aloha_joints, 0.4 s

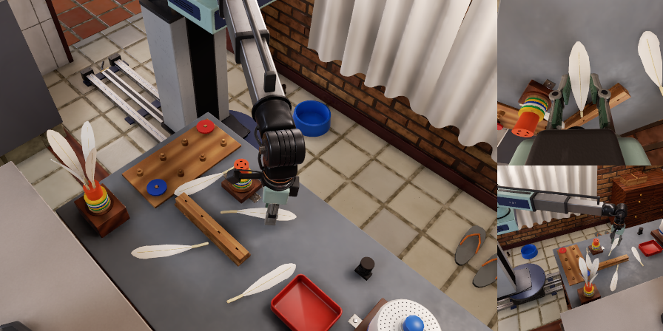R joints 33 88 183 183 -3 -89 -75, 730 -460 55, -4 -4 -100, 67 -74 0, 31. Torso joints 693. Base. Camera 1089 -887 915, -45 44 -78, 70 72 1
[0.580, 1.545, 0.183, 0.183, -0.056, -1.562, -1.315, 0.33, 0.693, 0.000, 0.000, 0.000]

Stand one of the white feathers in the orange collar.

[0.601, 1.582, 0.169, 0.169, 0.008, -1.518, -1.249, 0.33, 0.693, 0.000, 0.000, 0.000]
